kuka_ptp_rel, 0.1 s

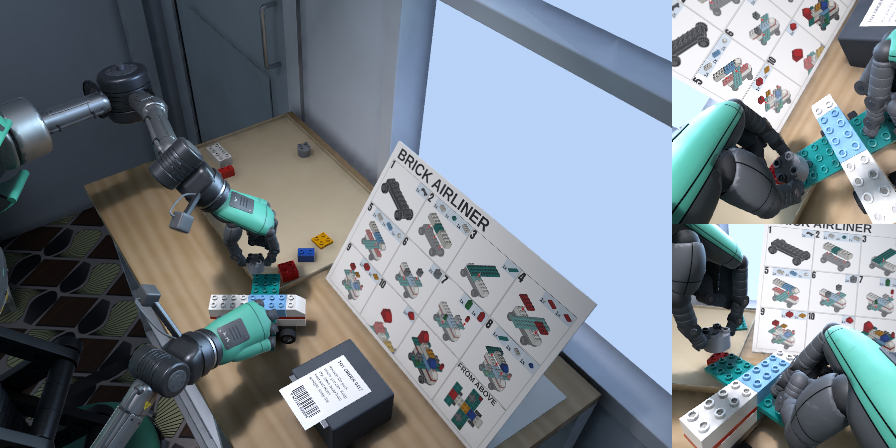R joints 46 42 -43 119 45 -44 49, 527 4 912, 11 65 -75, 91 25 34, 0, tips 21 44 80, 17 47 124, 6 44 75, -10 40 66, -22 39 60. L joints 97 46 -78 116 58 -85 67, 529 98 947, -1 0 -100, -100 4 1, 16, tips 15 -25 124, 15 -66 125, 6 -45 62, -10 -42 56, -22 -41 51. Torso joints 187. Base. Camera 622 -628 1717, 4 72 -69, 100 -6 0

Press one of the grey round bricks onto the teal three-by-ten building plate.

L: PTP_REL {A1 -0.17, A2 -0.25, A3 -0.03, A4 -0.02, A5 -0.27, A6 0.21, A7 0.20}
L: GRIP(0.2)
